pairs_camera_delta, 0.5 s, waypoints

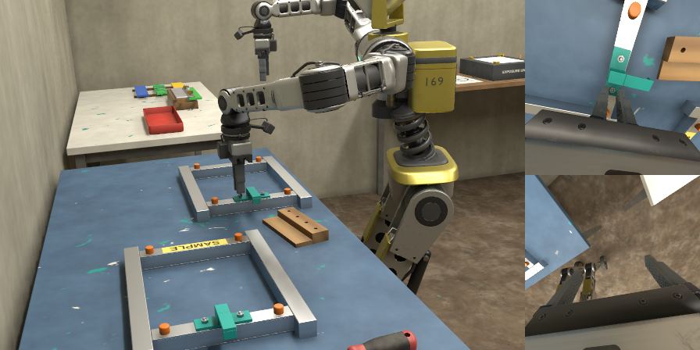R 7 -339 2045, 5 95 31, 9 -31 95, 110. L -55 28 1455, 5 95 31, 25 29 -92, 15. Base. Camera 533, -5 -95 -31

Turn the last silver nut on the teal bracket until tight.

R: position x=+0 y=+0 z=+0 | L: position x=+1 y=+11 z=+3 rotation rx=-1.4 ry=-28.1 rz=-9.1 grip=-15 | base forward=+0 left=+0 turn_left=+0.0
